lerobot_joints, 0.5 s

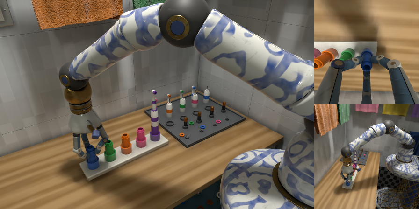R joints -38 55 -5 69 5 56 -28, 537 335 81, 0 -1 -100, 49 87 -1, 21, tips 0 -19 146, 16 9 146, -15 9 146. Torso joints 579. Base. Camera -53 477 567, 72 -48 -50, -56 -83 -2
{"j1.pos": -38.2, "j2.pos": 54.8, "j3.pos": -5.5, "j4.pos": 69.4, "j5.pos": 5.1, "j6.pos": 56.4, "j7.pos": -28.2, "grip.pos": 14, "thumb_x.pos": 0.0, "thumb_y.pos": -18.6, "thumb_z.pos": 145.7, "index_x.pos": 16.4, "index_y.pos": 8.9, "index_z.pos": 145.6, "middle_x.pos": -15.0, "middle_y.pos": 9.1, "middle_z.pos": 145.6, "t1.pos": 578.6, "forward.pos": 0.0, "left.pos": 0.0, "turn_left.pos": 0.0}

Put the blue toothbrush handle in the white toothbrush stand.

{"j1.pos": -38.1, "j2.pos": 55.5, "j3.pos": -5.4, "j4.pos": 69.4, "j5.pos": 5.1, "j6.pos": 55.6, "j7.pos": -28.2, "grip.pos": 4, "thumb_x.pos": 0.0, "thumb_y.pos": -3.8, "thumb_z.pos": 138.6, "index_x.pos": -2.2, "index_y.pos": -2.1, "index_z.pos": 134.6, "middle_x.pos": 1.4, "middle_y.pos": -1.6, "middle_z.pos": 135.4, "t1.pos": 578.6, "forward.pos": -0.1, "left.pos": 0.0, "turn_left.pos": 0.0}
